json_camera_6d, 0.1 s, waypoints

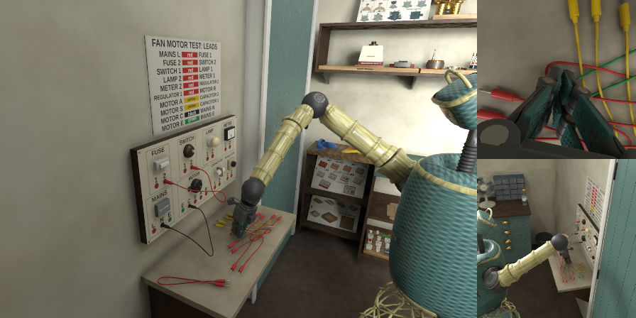R -3 301 1180, -25 80 54, 71 -23 67, 3. Base. Camera 1500, 2 -94 -34
{"arm": {"position": [-0.003, 0.301, 1.180], "rotation": [-0.661, -0.548, 0.512, 0.708, -0.229, 0.668], "gripper": 0.003}, "base": [0.000, 0.000, 0.000]}

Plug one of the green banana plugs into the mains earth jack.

{"arm": {"position": [-0.002, 0.289, 1.148], "rotation": [-0.585, -0.557, 0.590, 0.784, -0.199, 0.588], "gripper": 0.006}, "base": [0.000, 0.000, 0.001]}
